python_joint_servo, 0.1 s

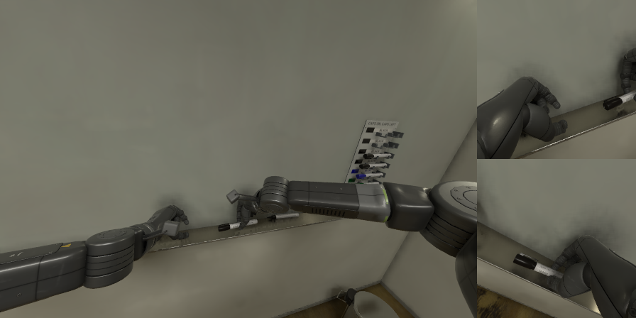R joints 132 45 -119 101 72 -50 71, 632 -187 838, 6 15 -99, 100 -4 5, 3, tips 15 33 124, 16 58 126, 7 44 67, -10 40 59, -21 40 54. L joints 114 33 -105 108 27 -44 114, 629 -8 855, 31 -53 -79, -93 1 -37, 12, tips 15 -27 124, 16 -66 126, 6 -43 74, -10 -40 66, -21 -39 60. Torso joints 124. Base. Head -17 6. Camera 225 -27 1232, 89 -29 -35, -28 -96 8
right.servo_j([2.296, 0.782, -2.077, 1.770, 1.256, -0.871, 1.239])
right.gripper.move(0.003)
right.move_thumb(0.015, 0.033, 0.124)
right.move_index(0.016, 0.058, 0.126)
right.move_middle(0.007, 0.044, 0.067)
right.move_ring(-0.010, 0.040, 0.059)
right.move_little(-0.021, 0.040, 0.054)
left.servo_j([1.992, 0.579, -1.828, 1.878, 0.474, -0.775, 1.987])
left.gripper.move(0.012)
left.move_thumb(0.015, -0.027, 0.124)
left.move_index(0.016, -0.066, 0.126)
left.move_middle(0.006, -0.043, 0.074)
left.move_ring(-0.010, -0.040, 0.066)
left.move_little(-0.021, -0.039, 0.060)
torso.move(0.124)
base.move(0.000, 0.000, 0.000)
head.move(-0.300, 0.101)

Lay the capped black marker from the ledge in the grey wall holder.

right.servo_j([2.292, 0.850, -2.072, 1.901, 0.966, -0.847, 1.420])
right.gripper.move(0.000)
right.move_thumb(0.015, 0.037, 0.123)
right.move_index(0.016, 0.053, 0.125)
right.move_middle(0.007, 0.044, 0.066)
right.move_ring(-0.010, 0.040, 0.058)
right.move_little(-0.021, 0.040, 0.053)
left.servo_j([1.992, 0.579, -1.828, 1.877, 0.474, -0.774, 1.987])
left.gripper.move(0.013)
left.move_thumb(0.015, -0.028, 0.124)
left.move_index(0.015, -0.066, 0.126)
